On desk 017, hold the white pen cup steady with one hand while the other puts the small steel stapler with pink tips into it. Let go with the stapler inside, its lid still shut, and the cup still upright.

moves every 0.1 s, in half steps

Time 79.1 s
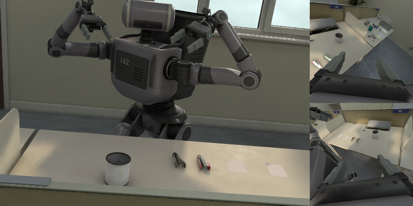C518 R444563644548552429418498443094e380591707 L529553599427550453438482577094e611584614

hold
L498506492
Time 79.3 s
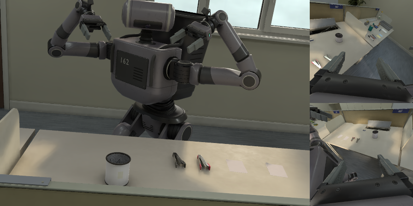C518 R444563644548552429418498443094e380591707 L529553599427550453438482577094e611584614

L494516480500500498500
L486532462498498496500
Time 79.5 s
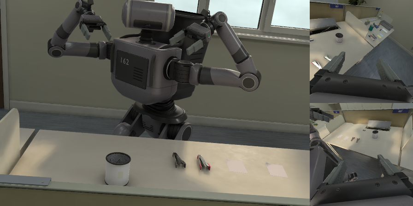C518 R444563644548552429418498443094e380591707 L528556596428550453438483577094e611585613

L482546444498496496500
L478558432498496496500
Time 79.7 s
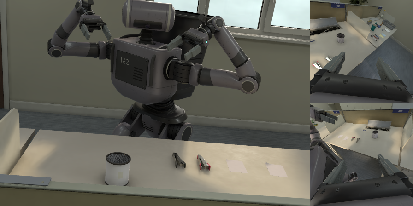C518 R444563644548552429418498442094e380591707 L526561589429551451436484576094e611587613

L478564424498496496500
L476566420498496494500
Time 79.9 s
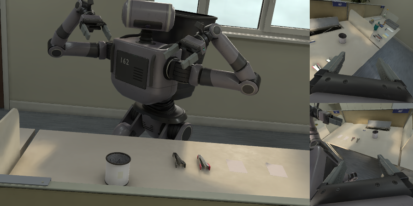C518 R444563644548552429418498443094e380590707 L523568580431552450435486575094e612590615

L476566420498496494500
L474566420496496494500
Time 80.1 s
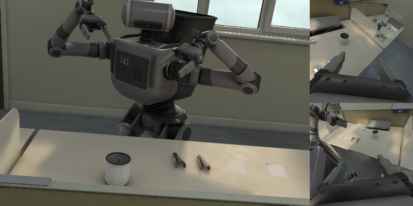C518 R444563644548552429418498443094e380590707 L521573574432553449434487574094e612590616

L474568420496496496500
L476566420498496496500
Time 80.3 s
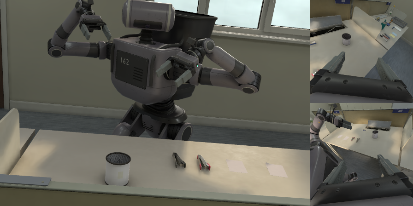C518 R444563644548552429418498443094e380590707 L518582563434553447433490573094e612588616

L476566418498494494500
L476566420498494494500
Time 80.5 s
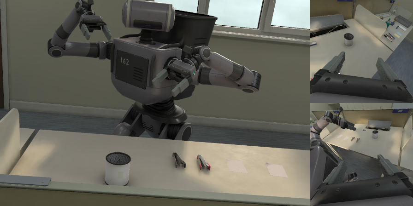C518 R444563644548552429418498443094e380590707 L515589555436555446431492572094e611587613

L474568418498496496500
L474566418498496496500
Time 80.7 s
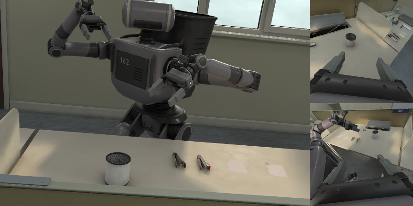C518 R444563644548552429418498443094e380590707 L512596546438555445430493571094e609586608

L474568418498496494500
L476566420498494496500
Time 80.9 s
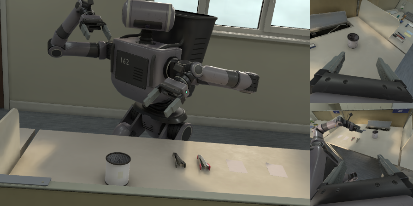C518 R444563644548552429418498443094e380590707 L509603537440556443429495570094e605586603

L476566418498494496500
L474566418496496496500
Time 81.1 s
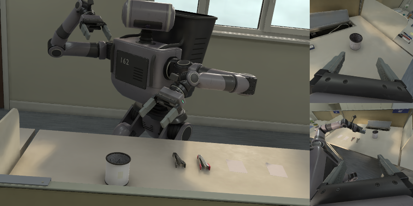C518 R444563644548552429418498443094e380590707 L507608531441556442428496569094e602587597

L472568420496496496500
L470566428498496496500
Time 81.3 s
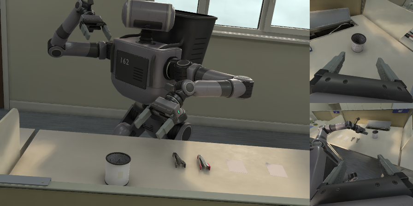C518 R444563644548552429418498443094e380590707 L503617521443557441427498568094e597589592

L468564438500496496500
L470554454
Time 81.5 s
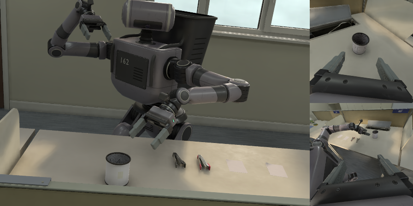C518 R444563644548552429418498443094e380590707 L501622516444557440427499568094e592591587

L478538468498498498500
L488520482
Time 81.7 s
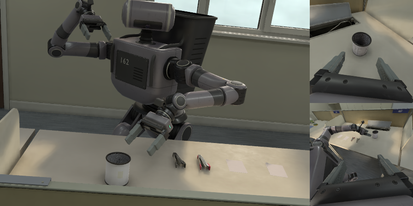C518 R444563644548552429418498443094e380590707 L498627512445557439426500567094e589593584

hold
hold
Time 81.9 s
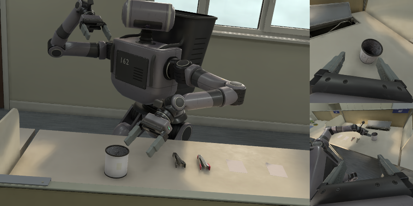C518 R444563644548552429418498443094e380590707 L497627511445557439426500567094e588594583

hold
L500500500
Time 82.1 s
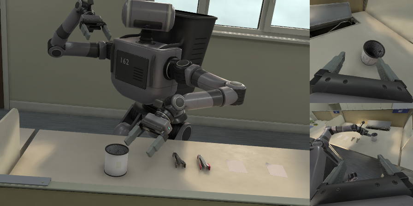C518 R444563644548552429418498443094e380590707 L497627511445557439426500567094e588594583

L504494506
L512482516
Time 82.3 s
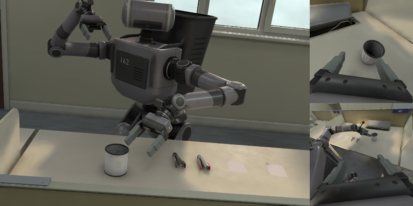C518 R444563644548552429418498442094e380591707 L498627512445558439426500567094e588593583

L504490528
L480520542500498502500
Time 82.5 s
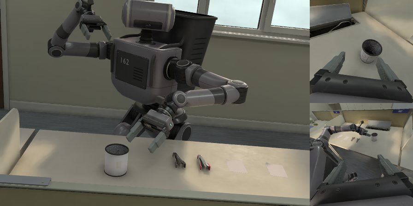C518 R444563644548552429418498442094e380591707 L499625515445557439426500567094e590592585

L456548532
L444558500
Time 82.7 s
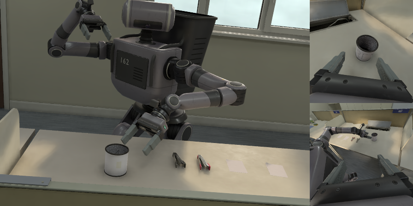C518 R444563644548552429418498442094e380591707 L494630519445557439425500567094e588594584

L442556472e446524462
L448544458
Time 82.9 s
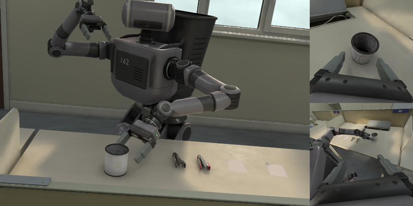C518 R444563644548552429418498442094e380591707 L487638515445557439425500566094e582597580

L458526456
L470522464
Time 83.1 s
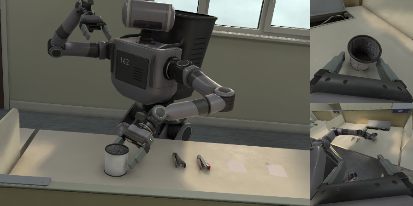C518 R444563644548552429418498443094e380590707 L482640510445557439425500566094e577599577

L480514476
hold
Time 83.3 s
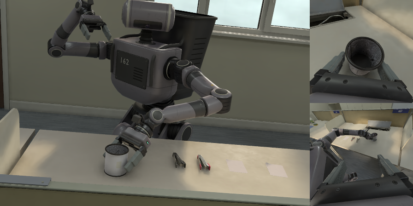C518 R444563644548552429418498443094e380590707 L481642508445557439425500566094e573600575

hold
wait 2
L500500500500500500471
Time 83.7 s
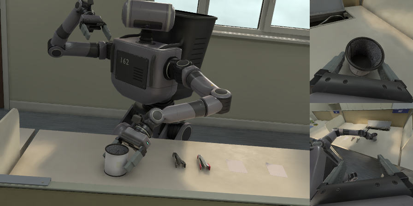C518 R444563644548552429418498443094e380591707 L481641508445557439425500566094e573600575

hold
hold
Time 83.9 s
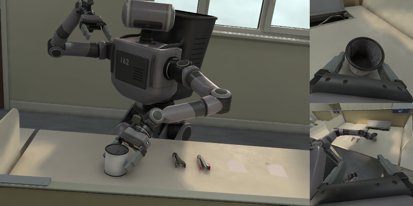C518 R444563644548552429418498443094e380591707 L481641508445557439425500566081e573600575

hold
hold
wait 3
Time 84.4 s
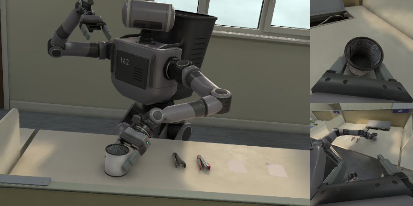C518 R444563644548552429418498442094e380591707 L481641508445557439425500566074e573600575

L496484506
L488468514500502500500
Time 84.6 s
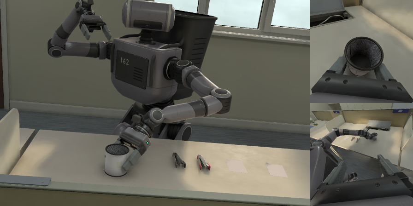C518 R444563644548552429418498442094e380591707 L481641508445557439425500566074e573600575

L472454532500508500500
L456452552500514500500
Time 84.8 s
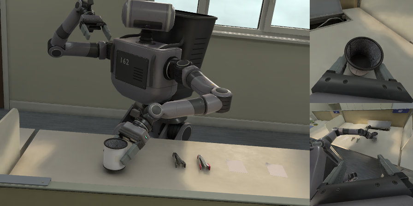C518 R444563644548552429418498442094e380591707 L478636512444557440427500568074e573599575

L442468570500520500500
L432484582500526500500
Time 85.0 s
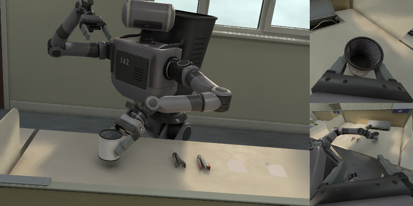C518 R444563644548552429418498442094e380591707 L472632519440557444432500573074e572599574

L428496588500528500500
L428500588500528500500e470500488
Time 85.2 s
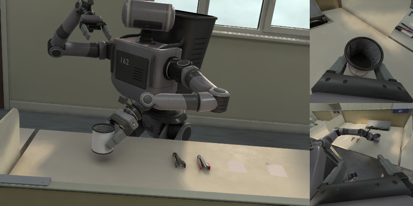C518 R444563644548552429418498442094e380591707 L464631528435557451440500580074e570600573

L428504590502528500500
L432504588502528500500
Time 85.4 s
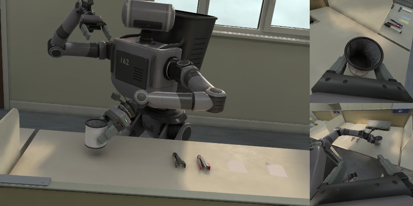C518 R444563644548552429418498442094e380591707 L458632535431557456446500584074e566600572

L438516580500524500500
L448528568500520502500
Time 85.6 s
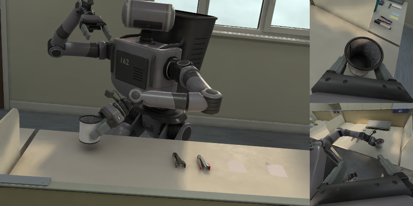C518 R444563644548552429418498443094e380590707 L450633547426558465457500590074e562601571

L464536546500512502500
L482536524500506500500
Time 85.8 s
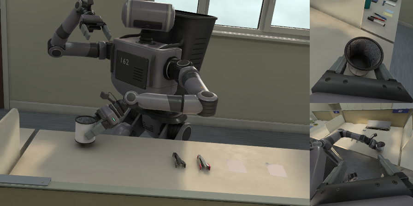C518 R444563644548552429418498442094e380590707 L446636551425557468461499592074e559604571

L494532510
L500528502
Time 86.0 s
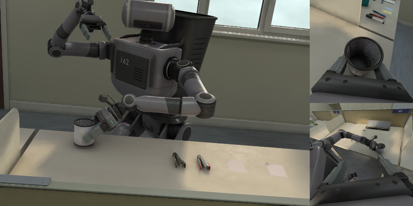C518 R444563644548552429418498442094e380590707 L445641554424558469462500593074e558606571

L500516500
hold
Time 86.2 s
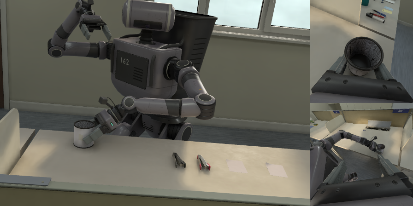C518 R444563644548552429418498442094e380590707 L445642553424557469462500593074e558606571

hold
R498512488500502500500 L500506500502500500520
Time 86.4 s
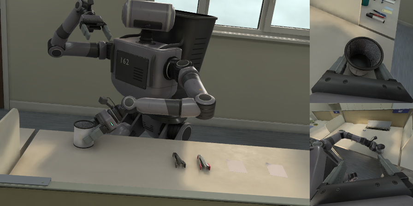C518 R444563644548552429418498442094e380591707 L445642553424557469462500592074e558606571

R498524472500506500500
R498538452500510498500
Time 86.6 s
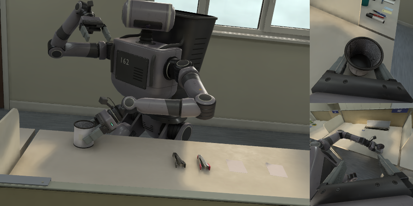C518 R444566641547552428417498444094e380592707 L445642553424557469462499593074e558606571

R498550440498514498500
R498562430498516498500
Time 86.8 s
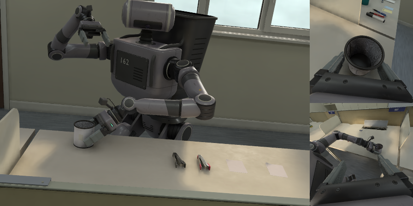C518 R443571635544551426415498448094e380595705 L445643553424557469462499592094e558607571

R498566424498518498500 L504498500
R498568420498518498500 L516494504500498500500
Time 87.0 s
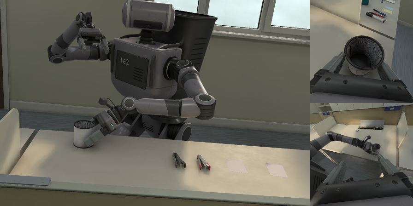C518 R443578627539550423412498453094e381599703 L445643554424557469462499592094e558607571

R496568420498518500500 L534488512500496498500e530482504
R496568422498518500500 L558482516502492498500
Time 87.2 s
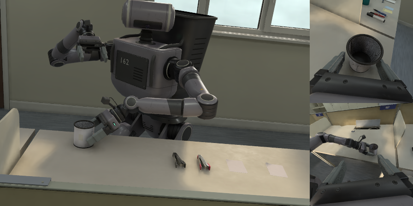C518 R443585619535550420409498459094e383603700 L448641555425558468461499592094e561605571

R496570422498518498500 L580476512502486498500
R496570422498518498500 L594476496504476498500
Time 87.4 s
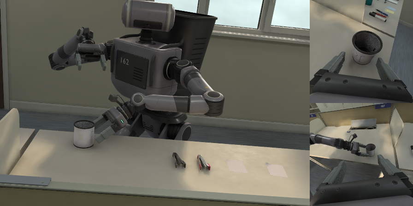C518 R443591612531549419407498463094e385607697 L454640556426558466458499591094e568603573

R496570420498516498500 L600474478506468496500
R498568422498516498500 L598478464508466496500
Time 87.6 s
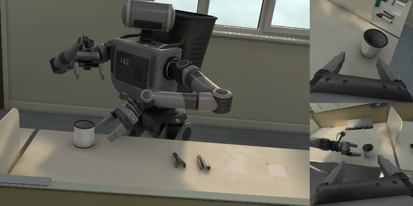C518 R442600602525548416404499470094e388611694 L467636554432560458447498584094e576600576

R498570422500516498500 L596480458508464496500
R498570422500516498500 L596482458508462496500
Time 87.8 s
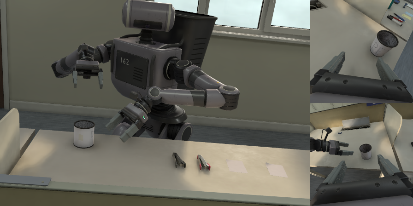C518 R442606596522548415403499474094e392615690 L475635551436562453439496579094e583597580

R498570422498514500500 L598482462506462496500
R500566430498512500500 L600484468506462494500
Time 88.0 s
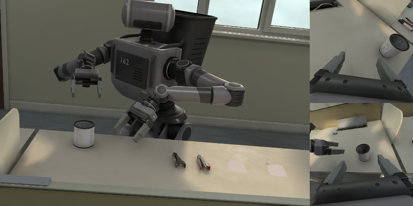C518 R442615586517548414402500481094e396618687 L488632546446564445426495567094e588594584

R502558440500510500500 L602486474506462494500
R502542456500506498500 L604488480508462496500
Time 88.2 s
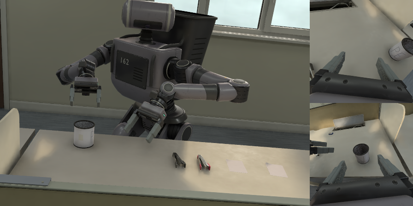C518 R442620580514547413401500483094e400621684 L496631543454566441419495559094e593591588

R502526472498504500500 L606490484508464496500
R500514486 L610492492506462494500
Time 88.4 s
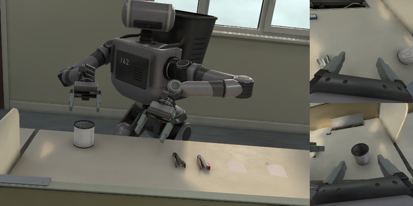C518 R442624576513547413401500485094e402622682 L510629541465569436410495544094e599588593

L612496498506462494500e544480558
L616496506506464496500
